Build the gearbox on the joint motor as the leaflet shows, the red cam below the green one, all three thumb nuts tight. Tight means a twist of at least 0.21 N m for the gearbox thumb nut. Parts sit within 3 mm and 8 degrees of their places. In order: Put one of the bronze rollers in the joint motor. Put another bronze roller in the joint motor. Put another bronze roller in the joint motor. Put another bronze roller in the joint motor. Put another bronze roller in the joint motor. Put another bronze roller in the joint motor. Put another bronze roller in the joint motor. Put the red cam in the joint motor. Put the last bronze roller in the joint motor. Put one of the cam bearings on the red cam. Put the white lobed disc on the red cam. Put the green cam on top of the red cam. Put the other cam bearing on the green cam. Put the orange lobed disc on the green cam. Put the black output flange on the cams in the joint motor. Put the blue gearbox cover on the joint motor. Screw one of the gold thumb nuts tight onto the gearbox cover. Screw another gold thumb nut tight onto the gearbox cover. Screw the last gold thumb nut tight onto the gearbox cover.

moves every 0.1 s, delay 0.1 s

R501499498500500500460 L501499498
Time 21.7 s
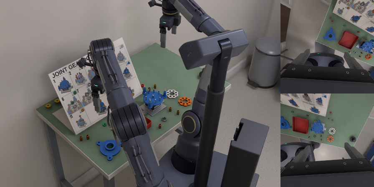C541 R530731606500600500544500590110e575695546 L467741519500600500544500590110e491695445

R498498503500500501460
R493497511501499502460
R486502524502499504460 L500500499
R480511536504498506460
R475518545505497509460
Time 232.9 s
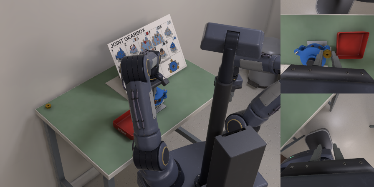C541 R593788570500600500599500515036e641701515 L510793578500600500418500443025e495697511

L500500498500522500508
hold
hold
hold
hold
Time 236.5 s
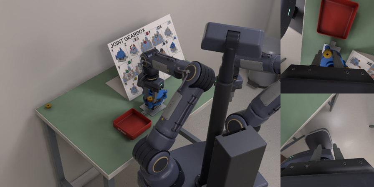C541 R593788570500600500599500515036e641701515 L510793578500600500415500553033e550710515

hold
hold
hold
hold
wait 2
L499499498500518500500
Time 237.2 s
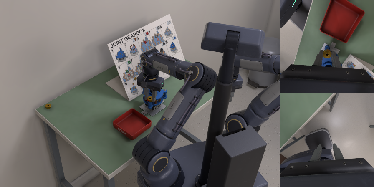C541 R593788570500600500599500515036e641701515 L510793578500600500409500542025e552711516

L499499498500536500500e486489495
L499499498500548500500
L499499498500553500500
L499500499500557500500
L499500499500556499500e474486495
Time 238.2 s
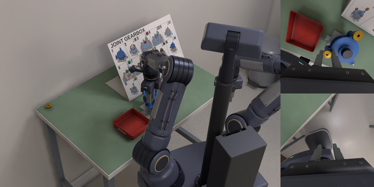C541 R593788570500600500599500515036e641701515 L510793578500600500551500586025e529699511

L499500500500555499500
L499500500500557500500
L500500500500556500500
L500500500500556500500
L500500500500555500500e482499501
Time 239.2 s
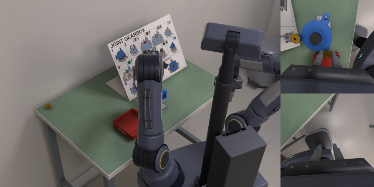C541 R593788570500600500599500515036e641701515 L510793578500600500553500415025e505696510

L501500499500557499500
L501500499500556499500
L501500499500556500500
L501500499500556500500e488502502
L501500499500554499500
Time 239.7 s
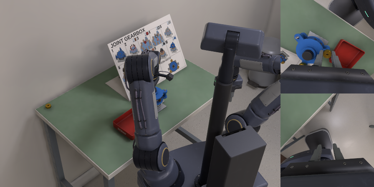C541 R593788570500600500599500515036e641701515 L510793578500600500455500411025e497697511

L501500499500547499500
L501500498500538500510
L500500498500522500508
hold
hold
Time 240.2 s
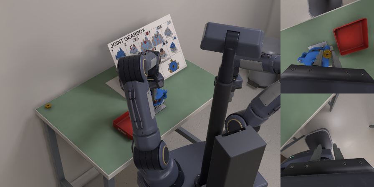C541 R593788570500600500599500515036e641701515 L510793578500600500406500466025e492698511

hold
L500499499
hold
hold
hold
L500499499500482500500
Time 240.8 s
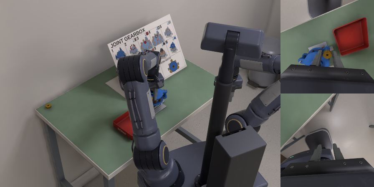C541 R593788570500600500599500515036e641701515 L510793578500600500406500466033e492698511

L500499499500464500500e511498500
L500499499500452500500
L500500499500447500500
L500500499500445500500
L500500499500443500500e516498499
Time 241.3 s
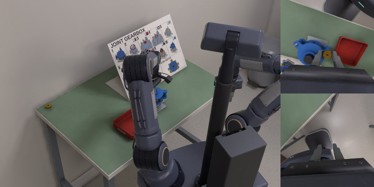C541 R593788570500600500599500515036e641701515 L510793578500600500454500411033e497697511

L500499499500444500500
L500499499500444500500
L499499499500443500500
L499500499500443500500e519499500
L500500499500445500500
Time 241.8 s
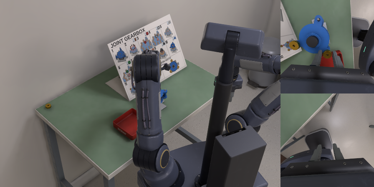C541 R593788570500600500599500515036e641701515 L510793578500600500554500416033e504696510

L500499499500445500500
L500499499500443500500
L500500499499445500500e523502501
L500500499499444500500
L500499499500444501500
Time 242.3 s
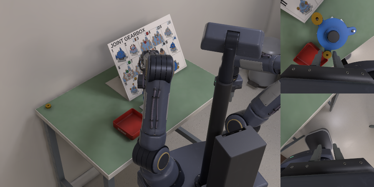C541 R593788570500600500599500515036e641701515 L510794578500600500600500502033e515696510

L499499498500444501500
L499500498500444500500e526506501
L500500499500444500500
L500499499500444500500
L500499499500443500500
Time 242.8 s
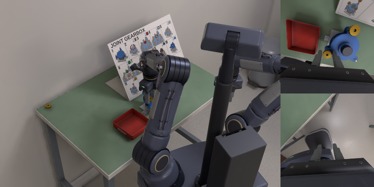C541 R593788570500600500599500515036e641701515 L510793578500600500550500587033e528699511

L499500499500445500500e528511504
L500500499500453500500
L500500499500462500467
L499500499500478500500
hold
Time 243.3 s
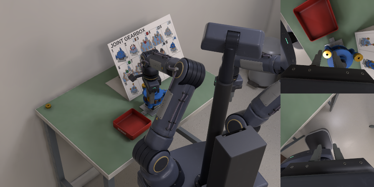C541 R593788570500600500599500515036e641701515 L510793578500600500468501595033e541704513

hold
hold
hold
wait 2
L499499499500518500500
L499499499500537500500
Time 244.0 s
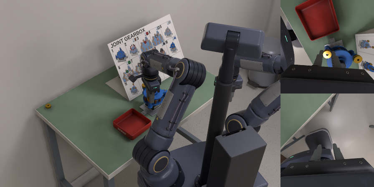C541 R593788570500600500599500515036e641701515 L510793578500600499468501595025e541704513

L499499499501549500500
L499500499501556500500e475489496
L499500499500558500500
L499500499500559499500
L499500500500559499500
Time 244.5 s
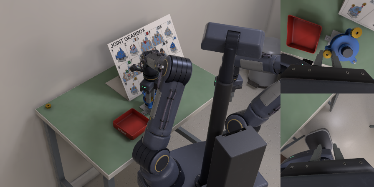C541 R593788570500600500599500515036e641701515 L510794578500600500560501580025e530699511

L500500500500558499500e475495498
L500500500500559499500
L500500500500559499500
L500500500500560499500
L500500500500559499500e480499500
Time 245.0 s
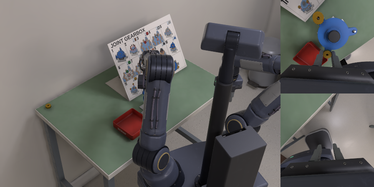C541 R593788570500600500599500515036e641701515 L510794578500600499599500485025e515696510

L500500500500560499500
L500500500500558499500
L500500500500559499500
L500500499500559499500e483501501
L500500499500560499500
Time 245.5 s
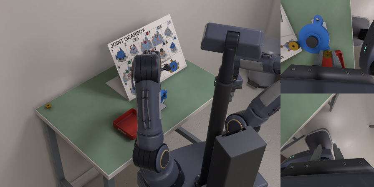C541 R593788570500600500599500515036e641701515 L510794578499600500533500405025e504696510

L500500499500559499500
L501499499500551499500
L501499499499543499500
L500499499500535500500
L500499499500530500500e496501501
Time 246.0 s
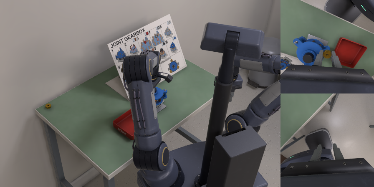C541 R593788570500600500599500515036e641701515 L510794578500600500446500416025e497697511

L500499499500524500500
L500499499500518500500
L500499499500511500500
hold
hold
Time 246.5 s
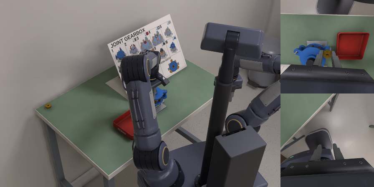C541 R593788570500600500599500515036e641701515 L510794578500600500424500435026e495697511

L500499499500503500510
L500499499500502500507
hold
hold
hold
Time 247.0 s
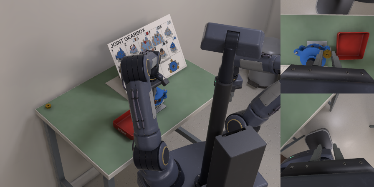C541 R593788570500600500599500515036e641701515 L510794578500600500423500436029e495697511

hold
L500499499
L500492499
L497484499500498500500
L483480500500491499500
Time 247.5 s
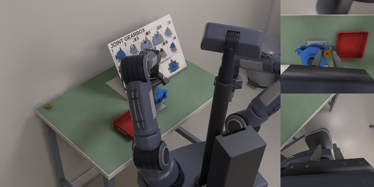C541 R593788570500600500599500515036e641701515 L510791578500600500423500437033e495697511

L466481502500482499509
L451488504499473499500
L444496505499467499500
L442502506499463499500
L443505506499460499500e494505511
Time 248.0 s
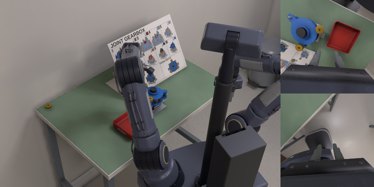C541 R593788570500600500599500515036e641701515 L488785580502600499457500410042e490697508

L446506505500459499500e495506513
L448507505500459499500
L451508505500459498500
L451508505501458498500
L452508505501458499500
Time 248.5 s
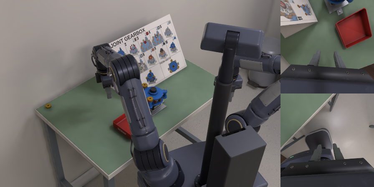C541 R593788570500600500599500515036e641701515 L460789583506600501531499405042e485701515

L453508505501458499500
L454509505501459499500
L453510505502459500500e491516520
L452511505502459500500e490518521
L451512506502459500500
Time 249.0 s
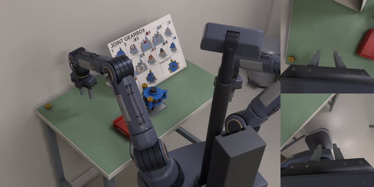C541 R593788570500600500599500515036e641701515 L434795586504600508589500454042e479708524

L449513506502459500500
L447514505502459500500
L445515505502459501500
L442518505502460501500
L445519506502465501500
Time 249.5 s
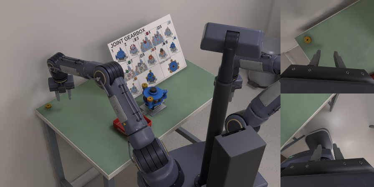C541 R593788570500600500599500515036e641701515 L406802589497599511596500528042e469723534

L450519505502472501500
L465518503502481501500
L478515501501488501500
L490508501501494501500
hold
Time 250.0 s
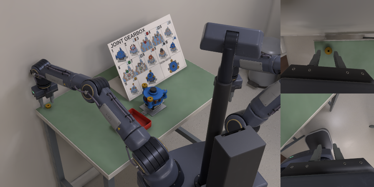C541 R593788570500600500599500515036e641701514 L386812590492599510578500563042e455744539

hold
hold
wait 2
L501498500
hold
hold
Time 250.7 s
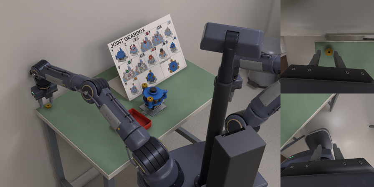C541 R593788570500600500599500515036e641701515 L386812591491599511578500563042e454745539

hold
L502502501500501500500
L503506503
L503508503500501500500
L502508502
L502507500
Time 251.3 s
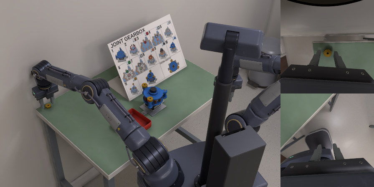C541 R593788570500600500599500515036e641701515 L386814592491599511578500562042e455746540

L501505499
L501503499
L500502499500500500460
L501500499500500500460
L501499499500500500460
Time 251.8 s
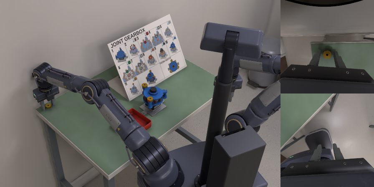C541 R593788570500600500599500515036e641701515 L387817592492599511579500562042e455747540

hold
hold
L500499499500500500471
R502499499500501500500 L501498499
R511496496500506500500 L507491499
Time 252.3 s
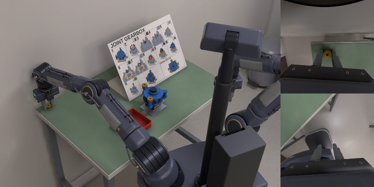C541 R593788570500600500599500515036e641701515 L387817592492599511579500562027e454747540

R523493493500512500500 L515482500500499500500
R538495489500522500500 L532474500500498500500e529464504
R547499486500530500500 L547472500500496500500
R541504487500527500500 L556472500500495501500
R528506491500517500500 L558475499499495500500
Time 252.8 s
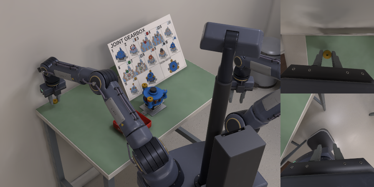C541 R607786566500600500599500485036e645705501 L399808593491599511577500564027e466733541

R514504496500508500500 L559476500499495500500
R505501498 L558478500499494500500
L559479500500493499500e543474489
L559480499500493499500
R500500499 L559480500500493500500
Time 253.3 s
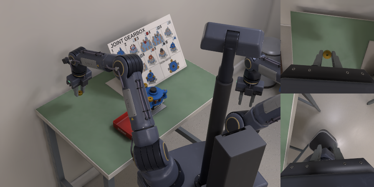C541 R615788564499600500595500470036e644707495 L430796593490599510569500572027e490713536

L559481500499493500500
L561482500499492500500
L560483500500492500500e539490486
L559484500500493499500e538493486
L561485499500493499500
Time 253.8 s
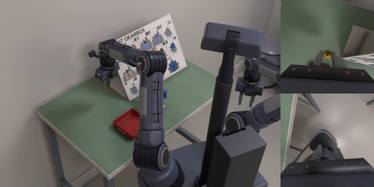C541 R615788564500600500595500470036e644707495 L461787594488599508559500581027e511705528

L561487499500493500500
L560489499499493500500
L562491500499493500500
L560493500500494500500
L562496500500495499500e532507490
